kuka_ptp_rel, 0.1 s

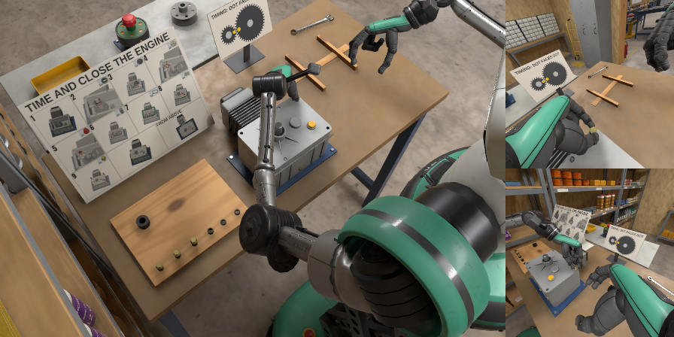R joints 9 56 -5 104 95 -70 -1, 427 -250 1107, -25 52 -82, 91 42 -1, 57, tips 15 11 124, 24 82 125, 6 83 126, -10 40 66, -22 39 59. L joints 42 10 -48 76 49 -57 18, 519 -94 1021, -20 -37 -91, -87 50 -2, 2, tips 15 -35 125, 16 -58 126, 7 -45 62, -10 -43 56, -22 -42 51. Torso joints 436. Base. Camera 5 471 1926, 39 -32 -87, -63 -78 0

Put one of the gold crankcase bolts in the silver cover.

R: GRIP(57.0)
L: GRIP(0.5)
L: SET_thumb({thumb_x -1.3, thumb_y 11.8, thumb_z 3.1})
L: SET_index({index_x -1.8, index_y -12.1, index_z 3.8})
